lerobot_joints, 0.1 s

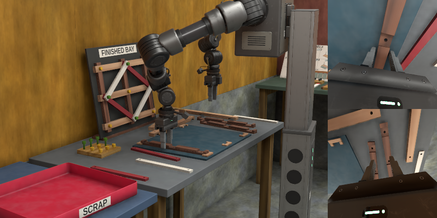R joints 82 48 -123 122 -58 -24 -13, 360 -321 930, 0 0 -100, -14 -99 0, 40. L joints 67 29 -117 97 -54 -25 144, 404 223 825, 0 0 -100, 19 98 0, 39. Torso joints 904. Base. Camera -352 2195 1432, 35 -91 -21, -93 -36 0
{"right_j1.pos": 82.1, "right_j2.pos": 47.9, "right_j3.pos": -123.5, "right_j4.pos": 121.7, "right_j5.pos": -57.7, "right_j6.pos": -24.2, "right_j7.pos": -13.3, "right_grip.pos": 36, "left_j1.pos": 66.7, "left_j2.pos": 29.1, "left_j3.pos": -116.6, "left_j4.pos": 97.5, "left_j5.pos": -53.9, "left_j6.pos": -24.7, "left_j7.pos": 144.4, "left_grip.pos": 35, "t1.pos": 904.0, "forward.pos": 0.0, "left.pos": 0.0, "turn_left.pos": 0.0}

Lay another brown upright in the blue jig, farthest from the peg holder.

{"right_j1.pos": 81.7, "right_j2.pos": 48.0, "right_j3.pos": -123.6, "right_j4.pos": 122.3, "right_j5.pos": -57.6, "right_j6.pos": -24.9, "right_j7.pos": -13.0, "right_grip.pos": 36, "left_j1.pos": 67.9, "left_j2.pos": 29.0, "left_j3.pos": -117.6, "left_j4.pos": 98.6, "left_j5.pos": -53.9, "left_j6.pos": -24.4, "left_j7.pos": 145.6, "left_grip.pos": 35, "t1.pos": 903.0, "forward.pos": 0.0, "left.pos": 0.0, "turn_left.pos": 0.0}
